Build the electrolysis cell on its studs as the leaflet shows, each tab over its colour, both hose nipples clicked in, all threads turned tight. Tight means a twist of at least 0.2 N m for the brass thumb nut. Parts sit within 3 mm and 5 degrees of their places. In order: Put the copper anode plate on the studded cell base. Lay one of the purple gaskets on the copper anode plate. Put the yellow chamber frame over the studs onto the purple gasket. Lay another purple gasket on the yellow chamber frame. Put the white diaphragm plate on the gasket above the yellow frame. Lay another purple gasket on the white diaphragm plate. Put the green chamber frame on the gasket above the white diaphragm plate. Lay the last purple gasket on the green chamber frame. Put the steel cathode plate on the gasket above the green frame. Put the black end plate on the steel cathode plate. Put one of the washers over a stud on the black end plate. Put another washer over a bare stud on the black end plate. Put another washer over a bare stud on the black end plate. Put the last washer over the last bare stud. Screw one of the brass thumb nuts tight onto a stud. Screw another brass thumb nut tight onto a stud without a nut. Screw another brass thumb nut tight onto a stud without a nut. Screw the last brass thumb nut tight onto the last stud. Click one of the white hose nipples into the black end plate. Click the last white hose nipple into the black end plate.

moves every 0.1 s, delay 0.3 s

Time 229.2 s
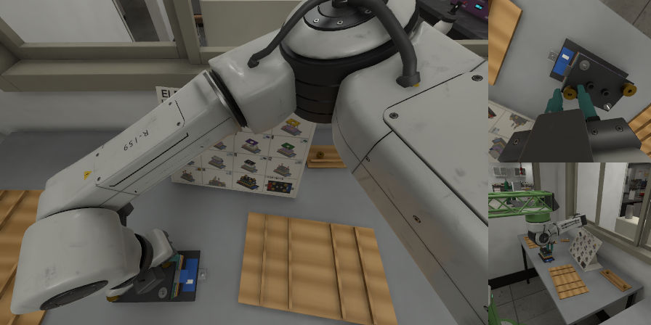C558 R456610251500600500429500430031e522523292

R500500500500442500500
R500500500500441500500
R500500500500441500500
R500500500499442500500
R500499500499442500500
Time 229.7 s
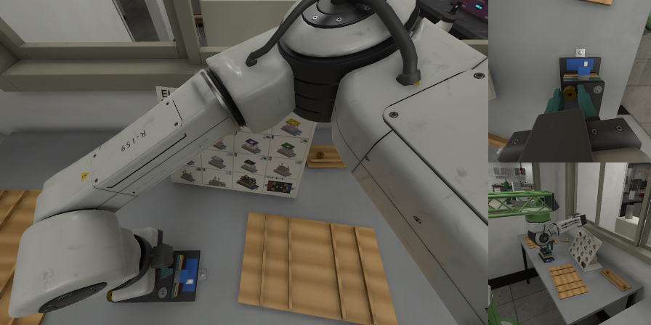C558 R456610251500600500529500404031e522522292

R501499500500442500500
R500500499500442500500
R500500500500442500500
R500500500500442500500
R500499500500441500500
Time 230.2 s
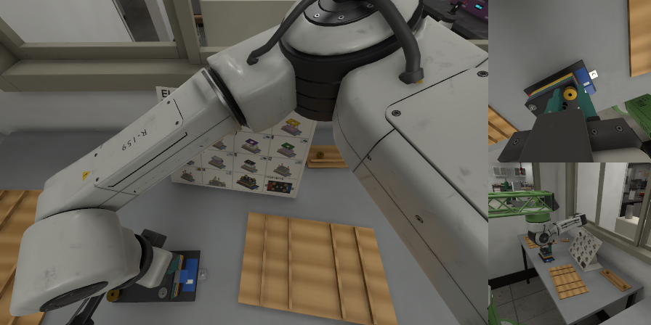C558 R456610251500600500598500481031e522522292

R500500500500441500500
R500500500500442500500
R500500500500446500500
R500499499500466500500
R500499500500488500500
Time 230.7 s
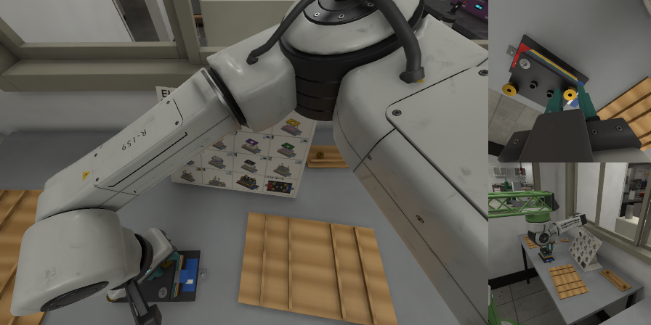C558 R456610251500600500562500579031e522522292

R500500500500498500500
hold
R500500500500500500469
hold
hold
hold
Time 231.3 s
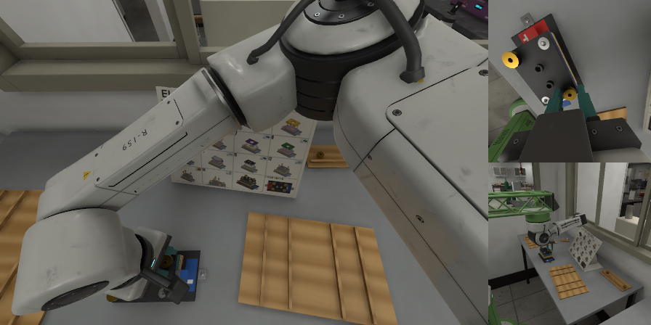C558 R456610251500600500525500597031e522522292

hold
hold
R501499500500504500500
R501499500500524500500
R501499500500546500500
R500499500500556500500
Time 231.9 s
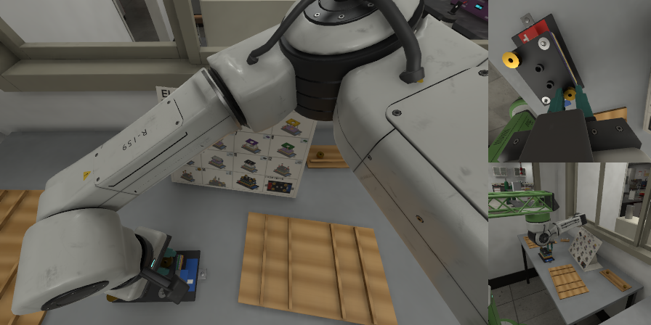C558 R456610251500600500525500597024e522522292

R500499500500558500500
R500499499500558500500
R500499499500558500500
R500499499500558500500
R500499499500558500500e498496499
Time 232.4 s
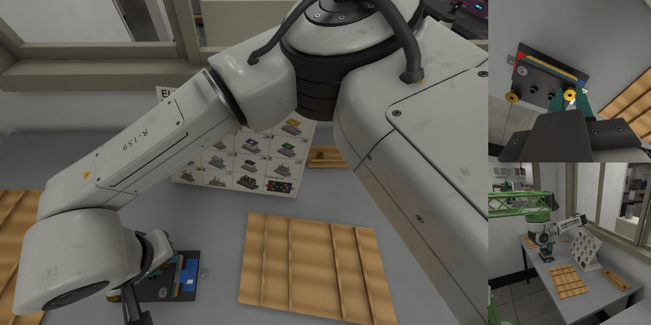C558 R456610251500600500586500551024e522522292

R500499499500558500500
R500499499500558500500
R500499499500558500500
R499499500500558500500
R499499500500558500500
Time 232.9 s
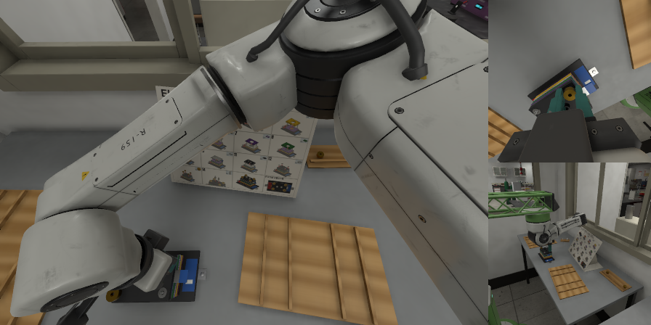C558 R456610251500600500586500448024e522521292

R499499500500558500500
R499499500500558501500
R499500500500558501500
R499499500500558500500
R499499500500558500500
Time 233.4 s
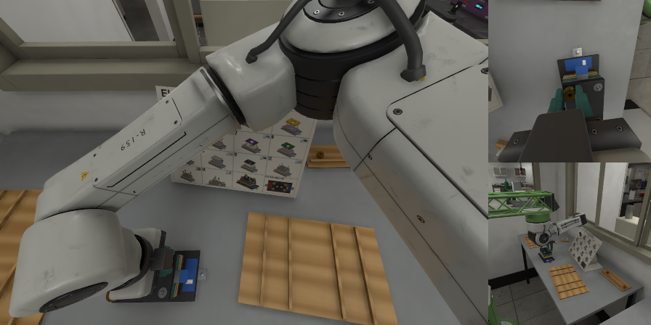C558 R457610251501600500494500400024e522521292

R499499501500558500500
R499499501500558500500
R499499501501558500500
R499500501501558500500
R500499501501558500500
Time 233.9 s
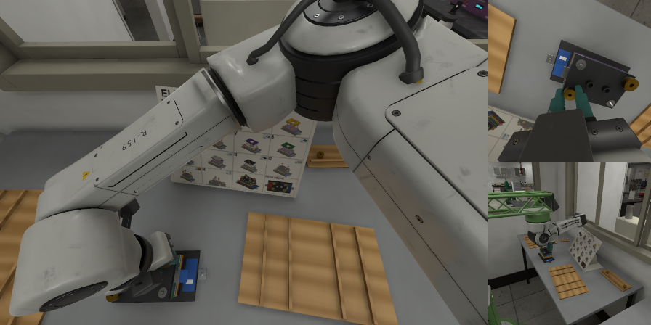C558 R456610251500600500409500458024e522522292

R500499501500555500500
R500499501500534500500
R500499501501512500500
hold
hold
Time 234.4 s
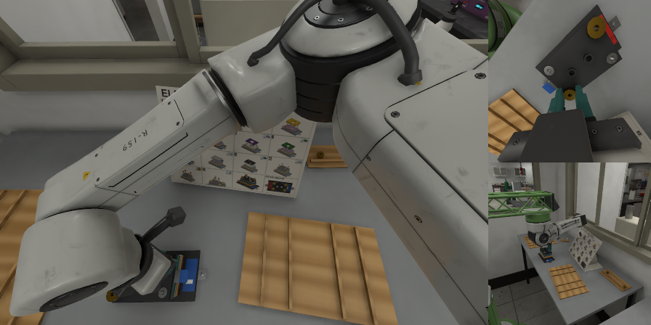C558 R456610251500600500419500559024e522522292

R500499501500500500510
R500499501500500500507
hold
hold
R501500500500496500500
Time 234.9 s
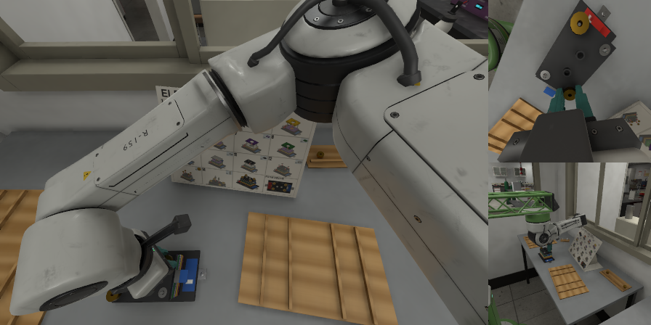C558 R456610251500600499426500568024e522522292

R501500499500476500500
R500500499500454500500
R500500500500443500500
R500500500500442500500
R500499500500442500500
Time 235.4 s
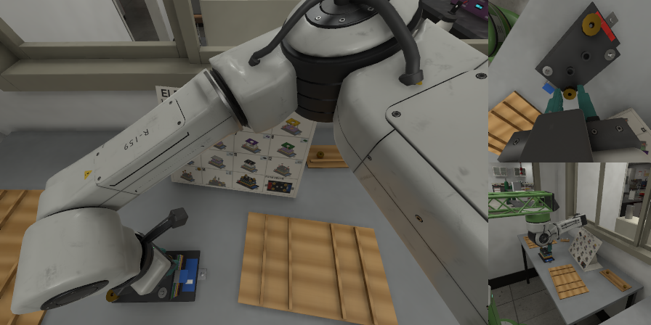C558 R456610251500600500412500548031e522522292

R500499500500442500500
R500500500500442500500
R500500500500441500500
R500500500500441501500
R500500500500442500500
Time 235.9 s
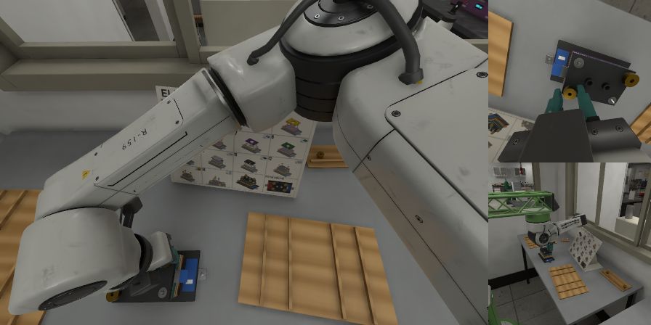C558 R456609251500600500417500445031e522522292

R500500499500442500500
R500499499500442500500
R501499500500442500500
R500500500500442500500
R500500500500441500500
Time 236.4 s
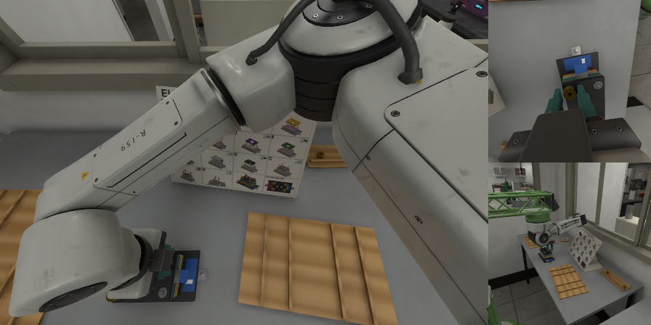C558 R456610251500600500511500401031e522522292

R500500500500441500500
R500499500500442500500
R500499500500442500500
R500500500500442500500
R500500500500442499500
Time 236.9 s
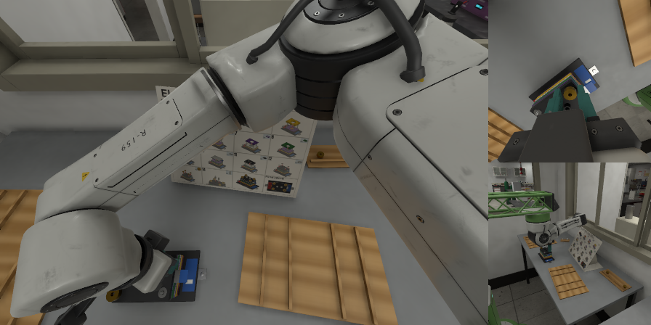C558 R456610251500600500593500464031e522521292

R500500500500442499500
R500499500500441500500
R500500500500441500500
R500500500500446500500
R500500499500466500500
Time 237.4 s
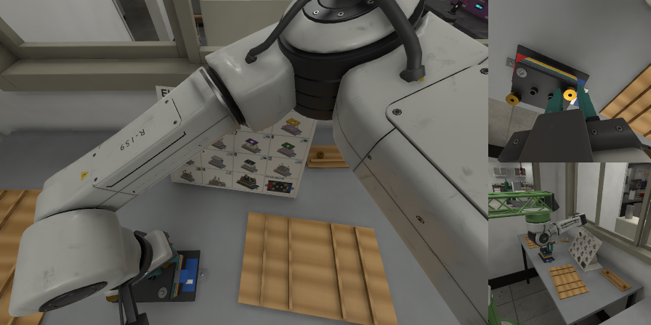C558 R456610251500600500575500566031e522521292

hold
R500499500500498500500
hold
hold
R500500500500501500469
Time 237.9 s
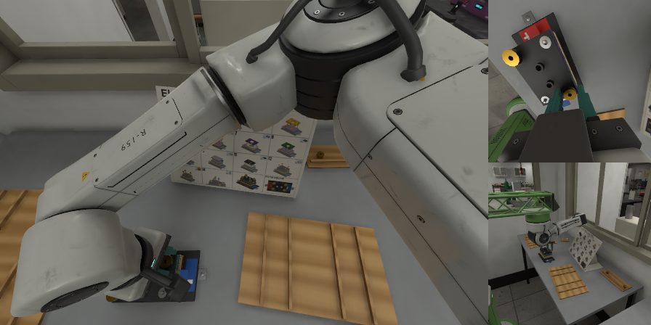C558 R456610251500600500521500598031e522521292

hold
R500500499500500500500
hold
hold
hold
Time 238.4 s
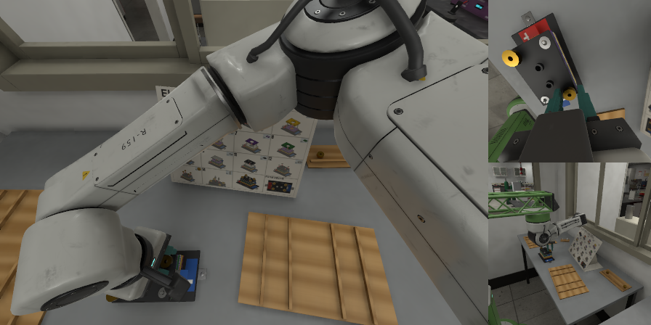C558 R456610251500600500522500598027e522521292

R500500500500504500500
R501500500500524500500
R501500500500546500500
R500500500500556500500
R500500500500557500500
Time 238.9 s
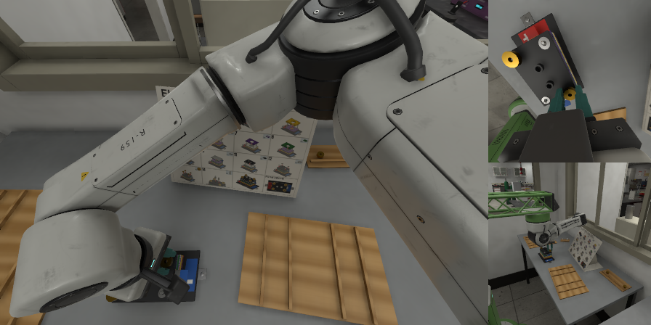C558 R456610251500600500528500596023e522521292

R500500500500558500500
R500500500500558500500
R500500500500558500500
R500500500500558500500
R500500500500558500500
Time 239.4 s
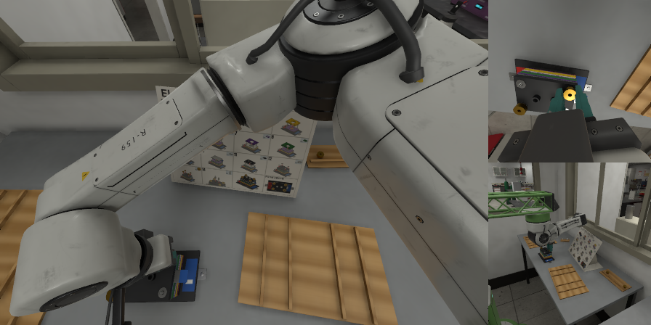C558 R456610251500600500597500524023e522522292

R500500500500558500500
R500500500500558500500
R500500500500558500500
R499500500500558500500
R499500500500558500500
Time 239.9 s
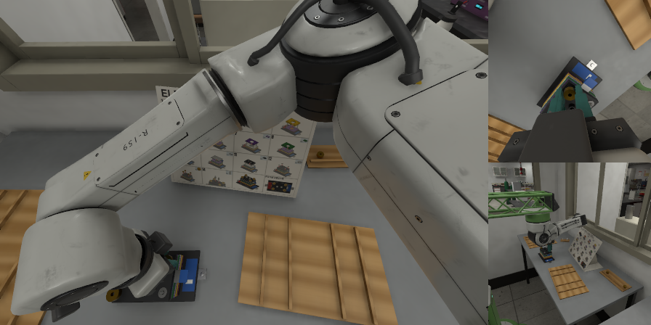C558 R456610251500600500567500426023e522522292

R499500500500558500500
R499500500500558500500
R499500501500558500500
R499500501501559500500
R499500501501559500500
